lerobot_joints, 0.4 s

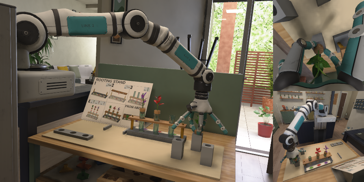R joints 33 73 49 0 58 -56, 661 -388 964, 0 0 -100, 92 40 0, 32, tips 0 -22 147, 113 -37 129, 14 20 147, -15 20 147, -113 -37 129. Torso joints 862. Base. Camera -370 -660 1282, 85 51 -15, 52 -85 6
{"j1.pos": 32.8, "j2.pos": 72.8, "j3.pos": 48.9, "j4.pos": -0.2, "j5.pos": 58.3, "j6.pos": -56.1, "grip.pos": 20, "thumb_x.pos": 0.0, "thumb_y.pos": -22.4, "thumb_z.pos": 146.6, "index_x.pos": 112.7, "index_y.pos": -36.9, "index_z.pos": 128.9, "middle_x.pos": 14.5, "middle_y.pos": 20.1, "middle_z.pos": 146.8, "ring_x.pos": -14.5, "ring_y.pos": 19.6, "ring_z.pos": 146.7, "little_x.pos": -112.5, "little_y.pos": -36.7, "little_z.pos": 129.0, "t1.pos": 861.7, "forward.pos": 0.0, "left.pos": 0.0, "turn_left.pos": 0.0}

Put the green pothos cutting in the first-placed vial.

{"j1.pos": 32.8, "j2.pos": 72.8, "j3.pos": 48.9, "j4.pos": -0.2, "j5.pos": 58.3, "j6.pos": -56.1, "grip.pos": 8, "thumb_x.pos": 0.0, "thumb_y.pos": -16.5, "thumb_z.pos": 145.1, "index_x.pos": 112.0, "index_y.pos": -36.6, "index_z.pos": 129.4, "middle_x.pos": 10.4, "middle_y.pos": 14.6, "middle_z.pos": 145.3, "ring_x.pos": -10.5, "ring_y.pos": 14.3, "ring_z.pos": 145.2, "little_x.pos": -112.2, "little_y.pos": -37.0, "little_z.pos": 129.3, "t1.pos": 861.7, "forward.pos": 0.1, "left.pos": 0.1, "turn_left.pos": 0.0}
